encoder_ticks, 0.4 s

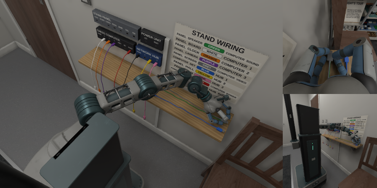R joints 98 21 78 31 47 25 153, -476 -609 807, -80 -6 -60, 37 73 -57, 26, tips 0 -14 157, 21 0 125, 0 31 158, -30 0 159. Torso joints 491. Base. Camera -399 66 1693, 35 -50 -80, -82 -58 0
3167,2286,2941,2404,2586,2328,3793,26,0,-14,157,21,0,125,0,31,158,-30,0,159,491,0,0,2048

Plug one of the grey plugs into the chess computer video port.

3168,2278,2943,2402,2598,2335,3797,23,0,-14,157,21,0,125,0,29,158,-28,0,157,491,0,0,2048
